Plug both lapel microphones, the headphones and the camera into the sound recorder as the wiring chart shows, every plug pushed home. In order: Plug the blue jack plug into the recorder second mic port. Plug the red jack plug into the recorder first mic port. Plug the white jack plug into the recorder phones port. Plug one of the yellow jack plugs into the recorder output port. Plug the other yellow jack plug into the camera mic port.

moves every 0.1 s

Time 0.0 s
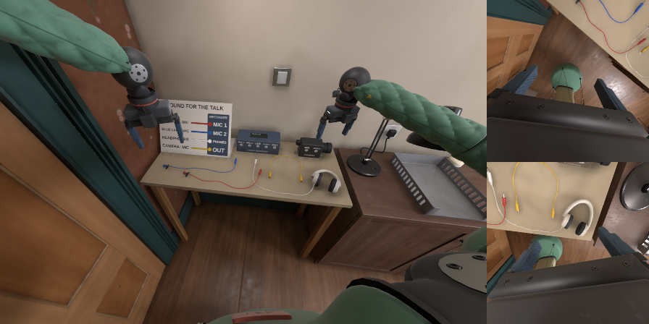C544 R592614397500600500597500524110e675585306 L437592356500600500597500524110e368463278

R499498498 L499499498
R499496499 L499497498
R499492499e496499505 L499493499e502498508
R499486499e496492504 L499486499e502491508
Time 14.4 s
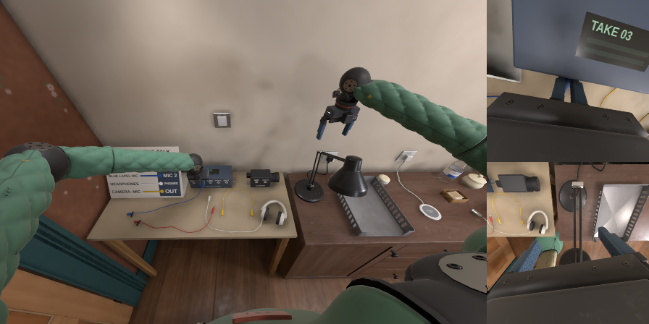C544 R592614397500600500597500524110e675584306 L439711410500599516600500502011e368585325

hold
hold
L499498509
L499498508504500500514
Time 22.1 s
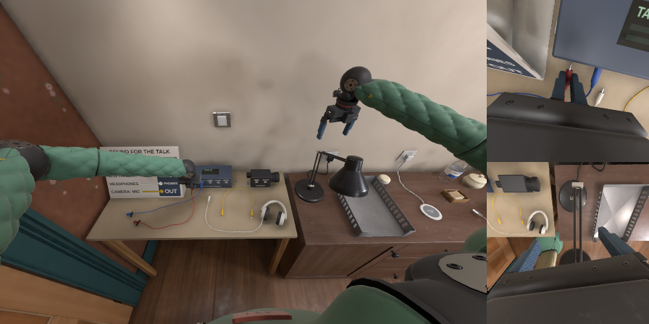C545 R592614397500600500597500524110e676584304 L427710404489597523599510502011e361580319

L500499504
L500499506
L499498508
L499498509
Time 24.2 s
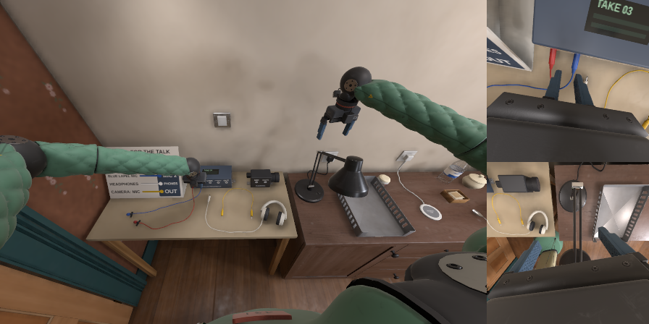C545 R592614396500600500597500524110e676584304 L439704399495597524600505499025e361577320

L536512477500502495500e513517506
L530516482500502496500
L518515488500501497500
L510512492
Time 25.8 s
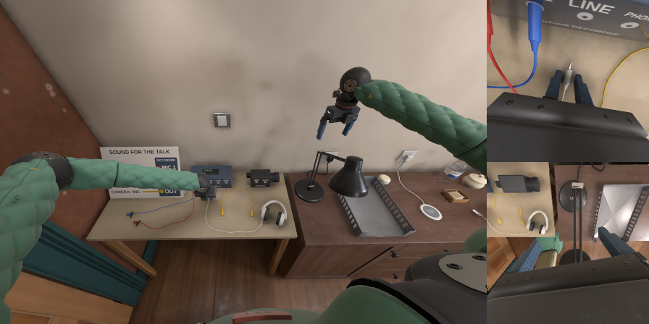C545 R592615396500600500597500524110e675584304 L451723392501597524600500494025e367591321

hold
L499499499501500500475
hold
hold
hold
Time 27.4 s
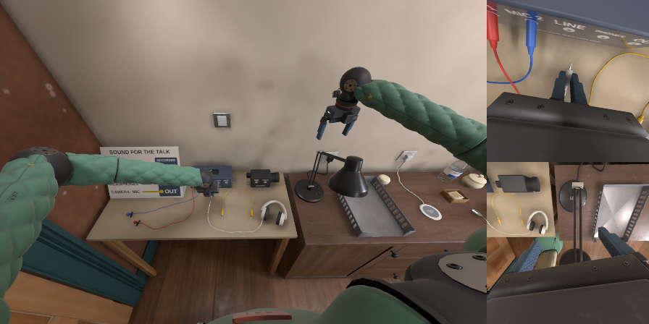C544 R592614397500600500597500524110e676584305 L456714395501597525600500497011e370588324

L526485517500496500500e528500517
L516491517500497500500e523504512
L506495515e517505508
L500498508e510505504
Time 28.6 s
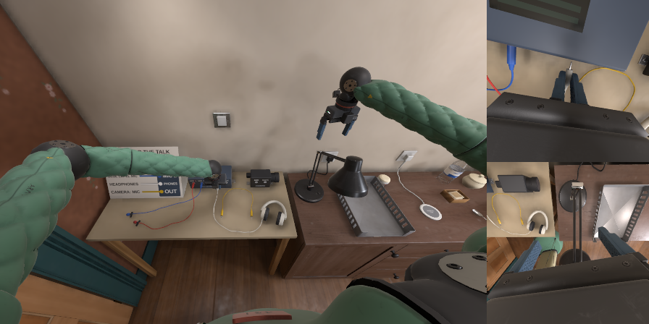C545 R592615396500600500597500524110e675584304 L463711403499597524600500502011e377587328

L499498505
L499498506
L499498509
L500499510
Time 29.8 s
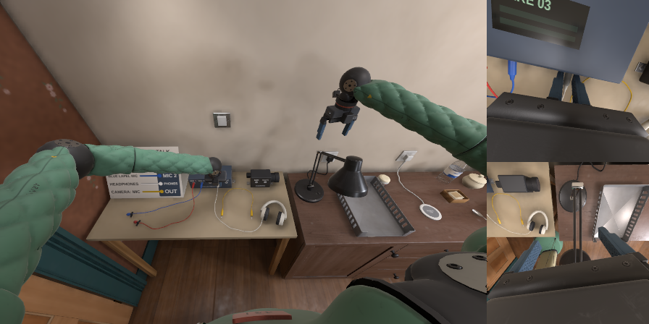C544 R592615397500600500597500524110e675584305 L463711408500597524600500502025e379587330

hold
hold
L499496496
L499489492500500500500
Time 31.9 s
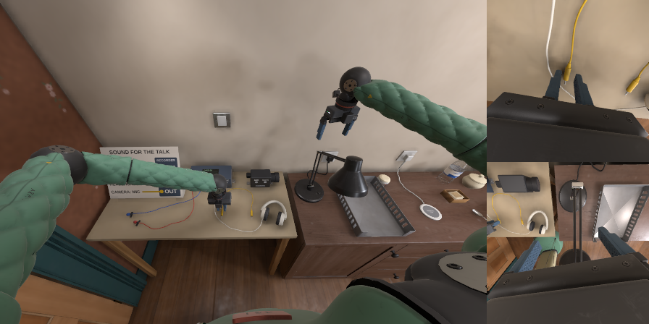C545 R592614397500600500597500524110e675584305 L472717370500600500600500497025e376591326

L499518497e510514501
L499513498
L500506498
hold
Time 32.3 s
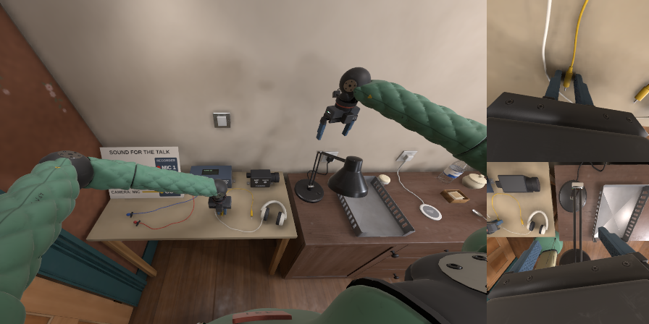C545 R592615397500600500597500524110e675584304 L471723369500600500600500498025e377595326

L500498500501500500500
L500498499501500500475
hold
hold
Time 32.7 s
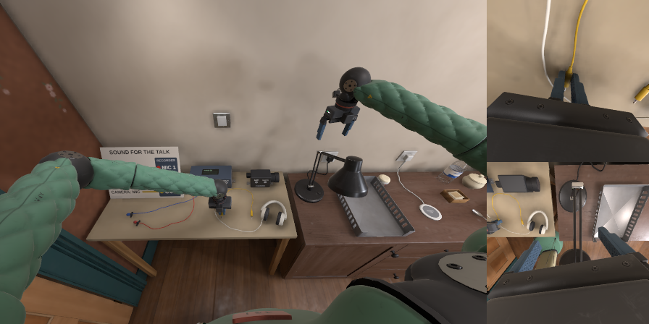C545 R592615397500600500597500524110e675584305 L472723370500600500600500498011e377595326

hold
hold
hold
L499489500500504500500
L500480502500511500500
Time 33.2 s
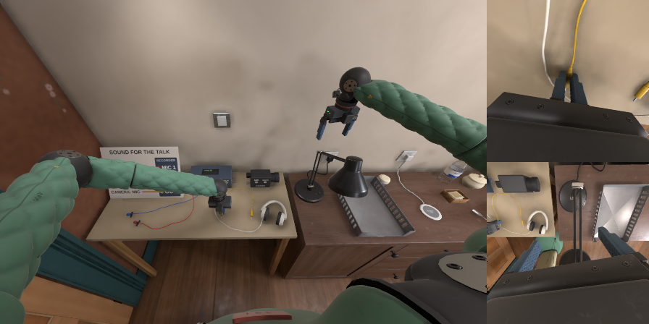C545 R592615396500600500597500524110e675584304 L471721370500600500600500494011e377594326

L501478507500526500500e507483509
L501484511500540500500e513483512
L501489514500548500500e517485513
L501493513500549500500e517490511
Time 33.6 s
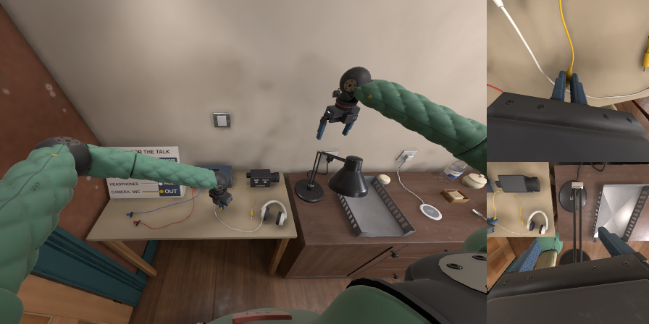C545 R592614397500600500597500524110e675584305 L472715375500600500581500441011e379585330

L502495513500550500500e517492510
L502495513501550500500e516494509
L501495513501550500500e515495508
L501495513501550500500e516497508
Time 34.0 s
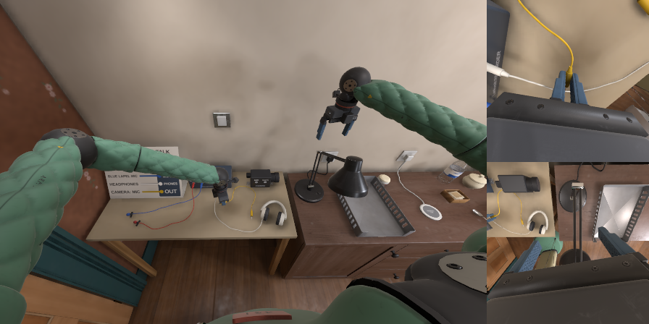C545 R591615396500600500597500524110e675584304 L473714380501600500531500405011e384581333

L502495514500550500500e517498508
L502496513500550501500e516500507
L501496513501550500500e516502507
L502496513501549500500e513501505
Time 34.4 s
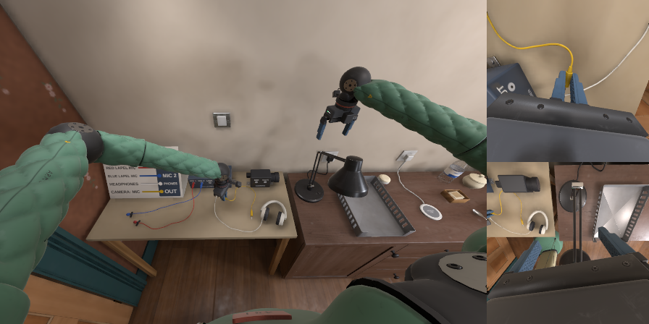C545 R592614396500600500597500524110e675584304 L474713386500600500461500408011e388578335

L501495514500550500500e514504505
L501496513500548500500e513506504
L501495514501545500500e513506504
L501496515501542500500e513508504
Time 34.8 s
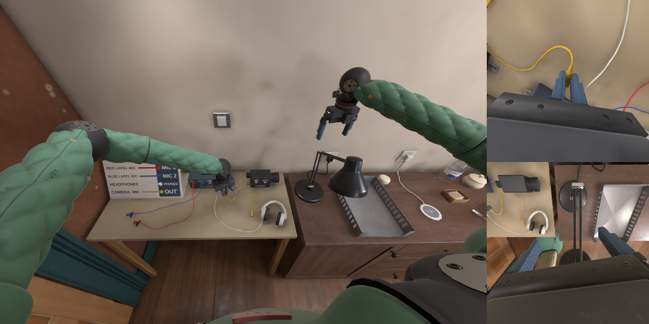C545 R591615396500600500597500524110e675584304 L475712393500600500408500462011e391577337

L501496517500537500500e514510504
L501496519500530500500e515511504
L500497520501519500500e516511504
L499499516
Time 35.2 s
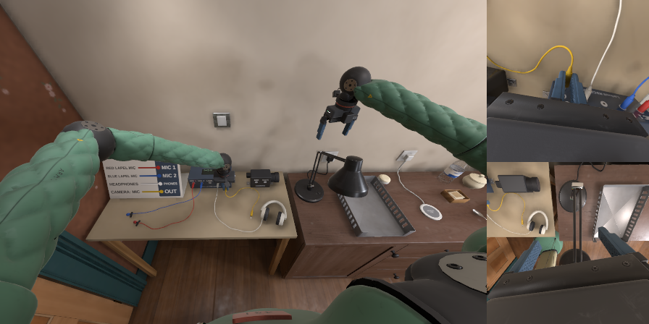C545 R591614396500600500597500524110e675584304 L475711401500600500400500497011e395578338

L499498509500502500500
hold
hold
hold
L500499501
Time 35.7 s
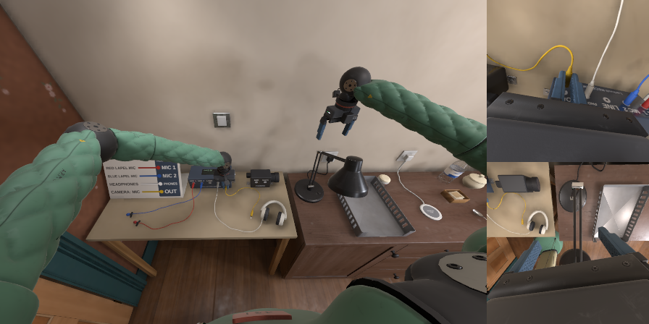C545 R591614396500600500597500524110e675584304 L475711403500600500400500498011e396579338

L500499503
L500499504
L499498505
L499498507
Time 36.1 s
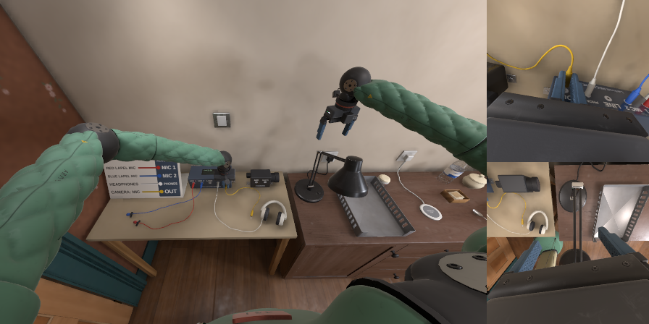C545 R591614396500600500597500524110e675584304 L475711405500600499400500498011e397580338

L499499509
L499499510
L499499511
L499499509
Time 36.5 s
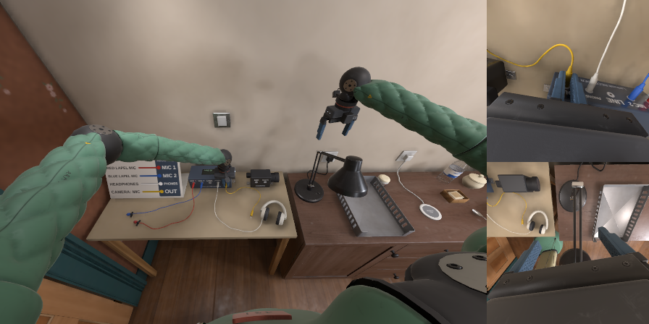C544 R591614397500600500597500524110e675584305 L475711408500600498400500498011e398582339

hold
hold
L499498502
L499499499502501499514
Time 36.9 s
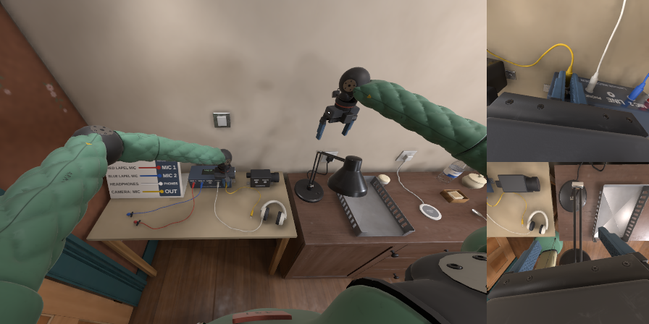C544 R591615397500600500597500524110e675585306 L475711408500600498400500498011e398582339

L500498498
hold
hold
L499496497
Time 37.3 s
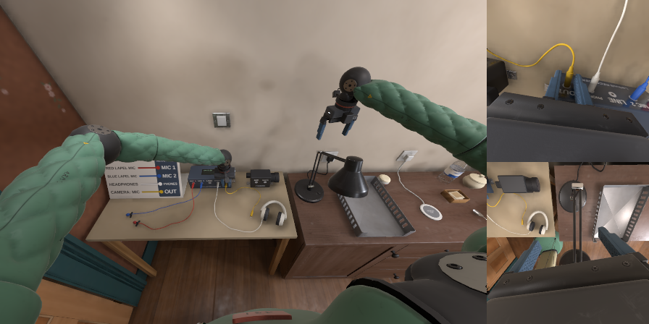C545 R591615396500600500597500524110e675584304 L475711407500600499400500499025e397581338

L499489496e505498502
L501482493e504492503
L511482484498502500500e508493504
L522488472496505501500
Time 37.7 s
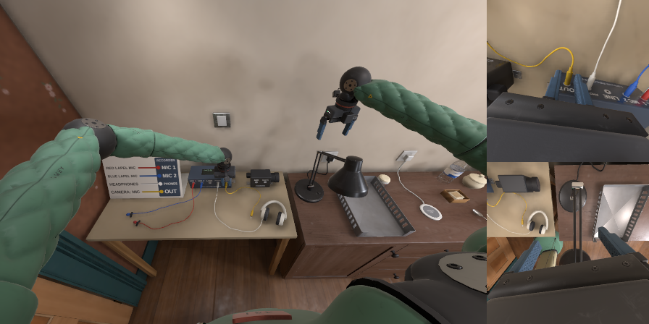C545 R591614396500600500597500524110e675584304 L477706404501600499400501500025e396576339

L530497466494507501500
L533504464493508500500
L536508462493508500500e526517505
L535507463493508501500e531514506
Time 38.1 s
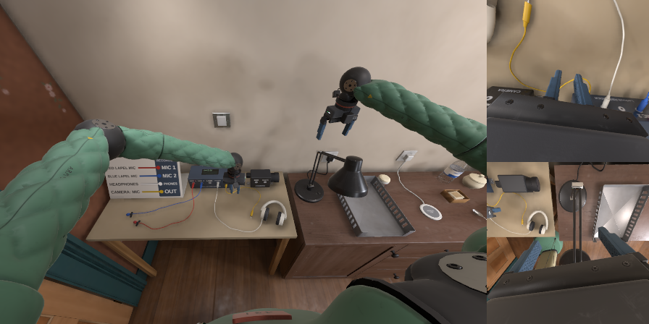C545 R591614396500600500597500524110e675584304 L490707390499599490401500510025e402578340

L536507462493508501500e531515505
L534508463493508501500e531517504
L530507466494507501500
L526505472495506501500
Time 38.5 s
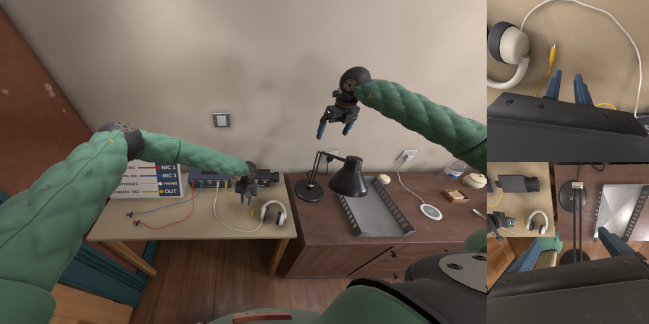C545 R591614396500600500597500524110e675584304 L505710375496598481402500522025e413582342

L519503478496505501500
L513502484
L506500491499502500500
hold
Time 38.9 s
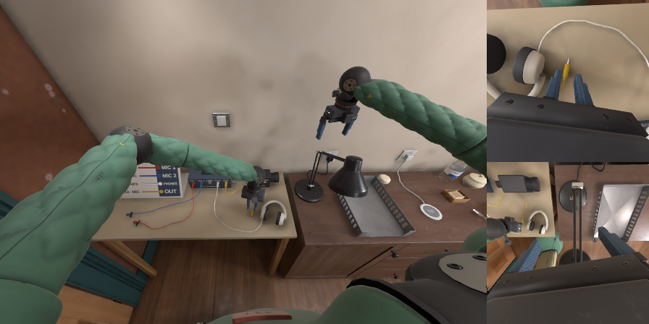C545 R591614396500600500597500524110e674584305 L511712369494597477403500526025e417585343

hold
hold
L500504498500499500500
L500510497500498500500e511512499
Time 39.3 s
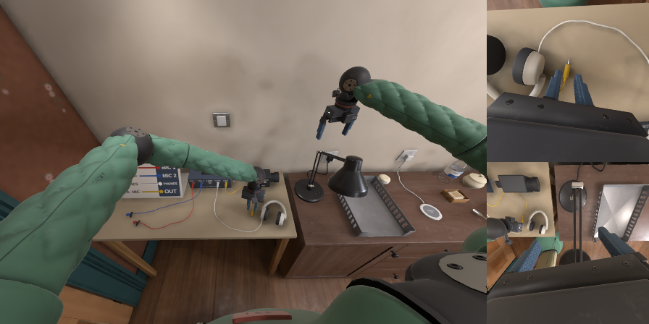C545 R591614396500600500597500524110e674584305 L511713369494597477404500527025e418586343

L500517497500498500500
L500520497
L500518496
L499512499
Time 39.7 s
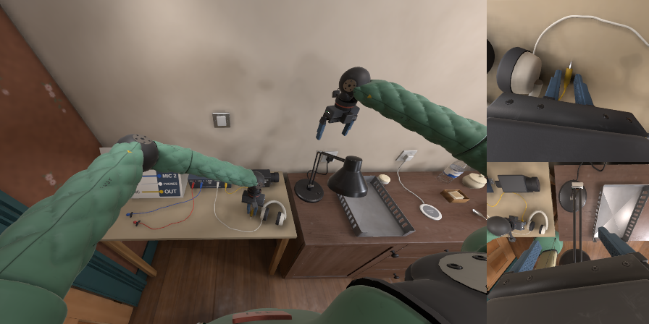C545 R591615396500600500597500524110e674584305 L511721368494597476403500525025e420591342

L499506499
hold
hold
L500498499500499500475
hold
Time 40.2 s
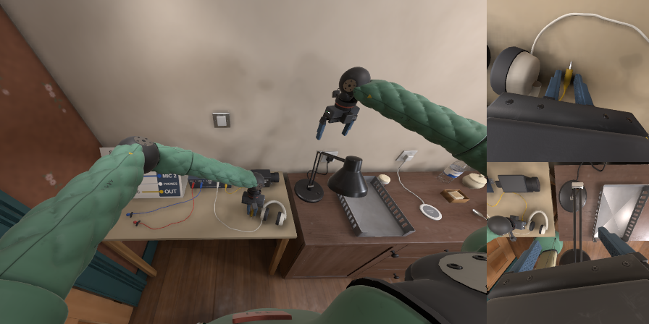C545 R591615396500600500597500524110e674584305 L511723368494597476403500524025e420593341

hold
hold
hold
hold
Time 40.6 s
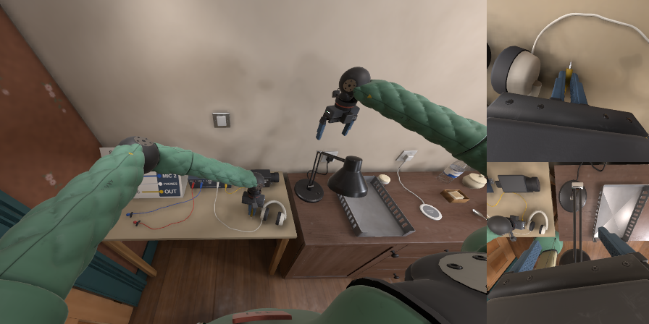C545 R591615396500600500597500524110e674584305 L511723368494597476403500524011e420593341

L499488499501499500500
L500477500501495500500e500489503
L502471504500480500500e494487502
L504473507499463500500e490493500
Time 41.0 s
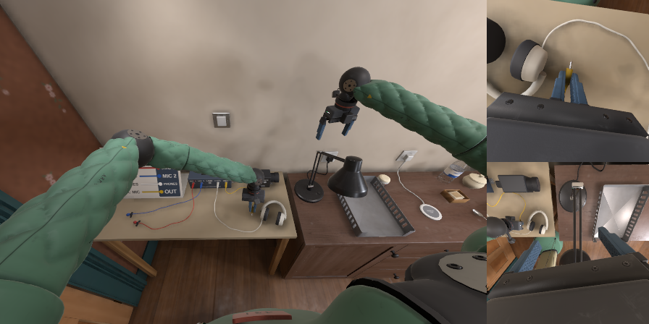C545 R591615396500600500597500524110e674584305 L512714369499597476400500505011e417588342

L505480511500453500500e487499498
L506487512500450500500e488502497
L506492513500449499500e492503498
L506493513500451499500e495500499
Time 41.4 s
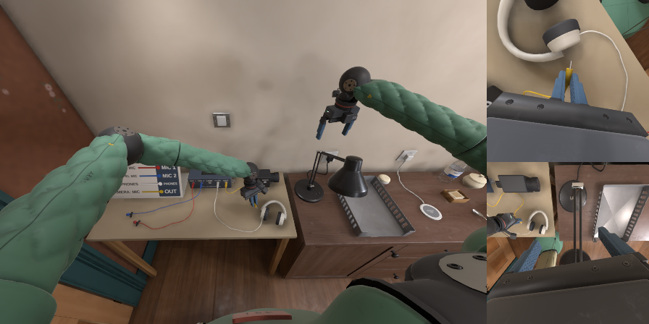C545 R591614396500600500597500524110e675584305 L515710374513597480417500444011e411585342

L506494513500451500500e499499500
L505495513500451500500e501497501
L504496514500451500500e505496502
L503496513500455500500e508494503
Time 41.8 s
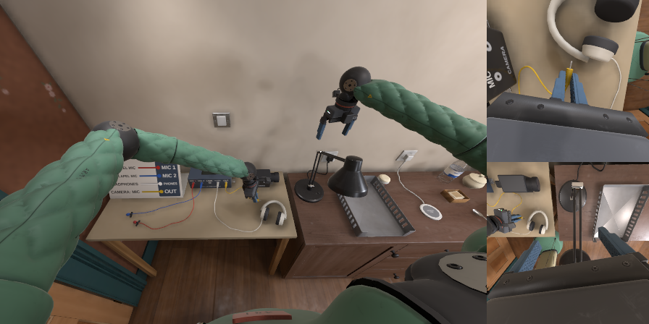C545 R591614396500600500597500524110e675584304 L517708381524597495481500402011e409581342

L503496512500456500500e506501501
L503496511500457499500e492527493
L503496512500455500500e483554484
L501497513501452500500e481575475
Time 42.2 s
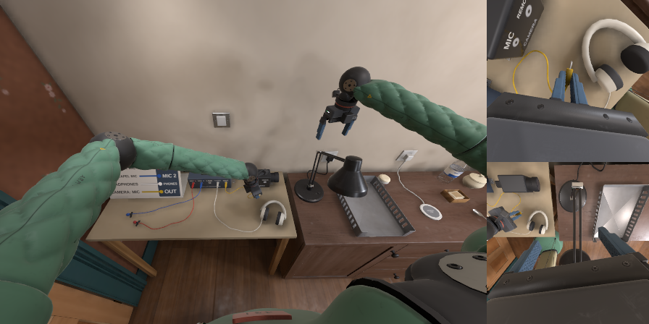C545 R591614396500600500597500524110e674584305 L519707387522597510543499410011e405588339

L500497514501451500500e493564478
L499497514501450500500
L501496515501451500500
L502498513501454500500e523519499
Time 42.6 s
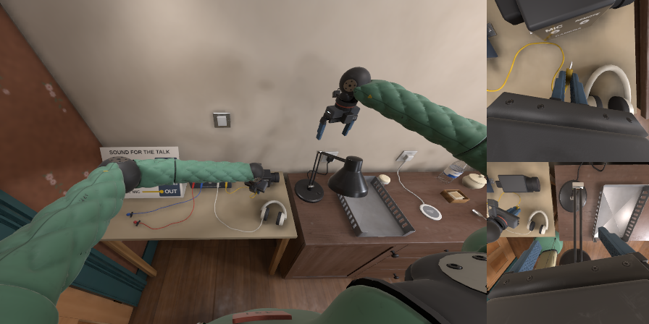C545 R591615396500600500597500524110e675584305 L519706393510597522591500459011e404606333

L501502514500459500500e525517500
L500506517500466500500e528517500
L499509518500477500500e527515500
L498507518501488500500
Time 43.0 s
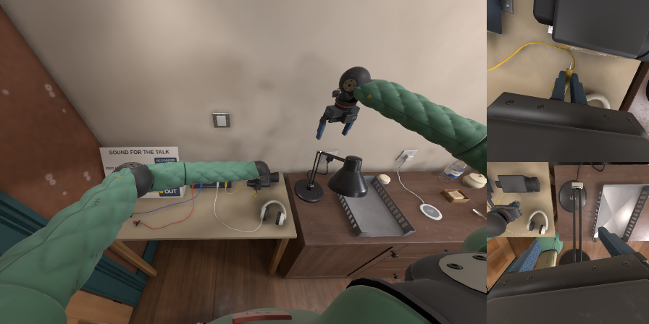C545 R591614396500600500597500524110e674584305 L519709401500597524600500501011e411612333

L499503513
L499500506
hold
hold
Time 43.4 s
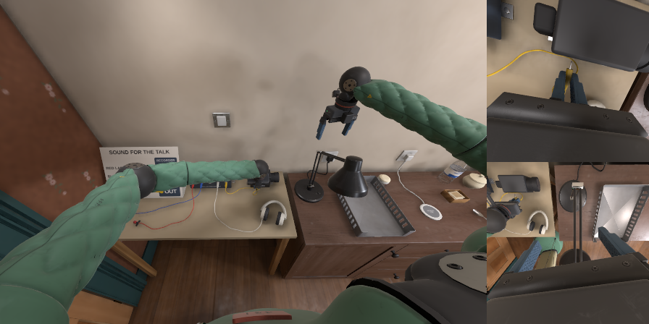C545 R591614396500600500597500524110e674584305 L519710404500597525600500502011e414613333

hold
hold
L500499501
L500500503
L500499504
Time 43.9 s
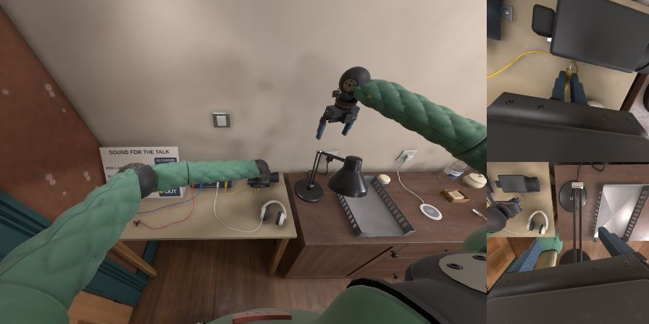C545 R591614396500600500597500524110e674584305 L519711405500597525600500502011e415613333

L500498505
L499498507
L499498510
L500499511
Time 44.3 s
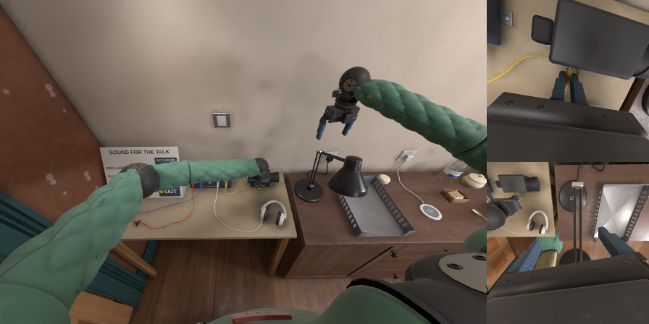C544 R591614397500600500597500524110e675584305 L519710408500597524600500502011e416613334

L500499509
L499499508
hold
hold
L500499502
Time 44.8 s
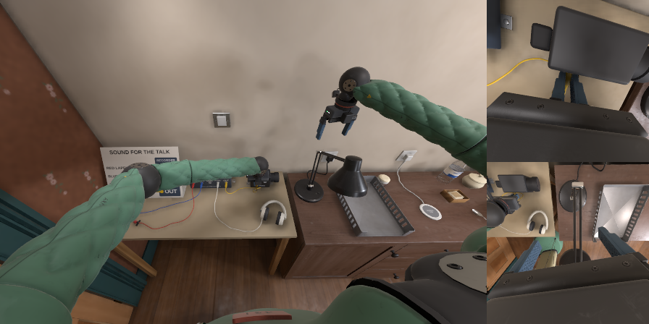C544 R591614397500600500597500524110e674585306 L519710410499597524600500502011e418613334

L500499499501501500514
hold
hold
hold
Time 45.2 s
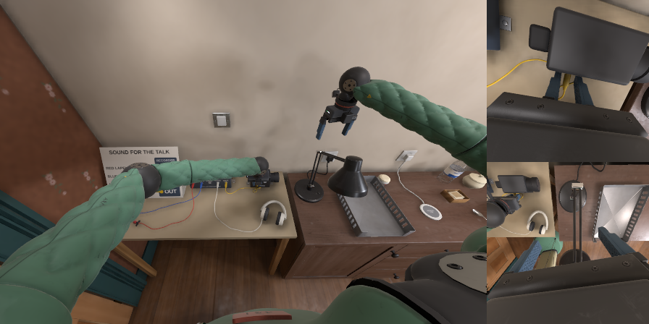C545 R591615397500600500597500524110e674584305 L519711409499597524600500502025e417613333

L498496497
L498488495e503495502
L497479493500500500540e500491504
L490468489500500500540e487486503
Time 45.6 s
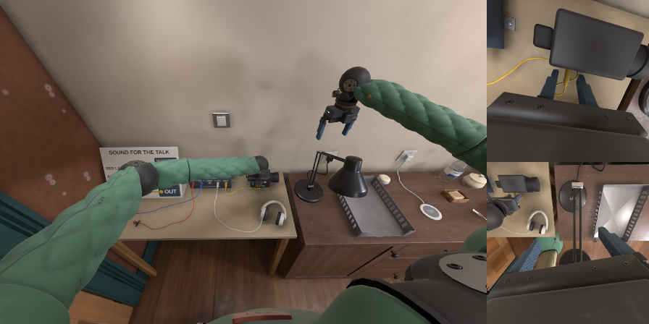C545 R591614396500600500597500524110e674584305 L519707408499597524600500501046e415610334

L481463484500500500524e476484501
L472461482e468482499
L468464479e464483496
L465465479e463483494
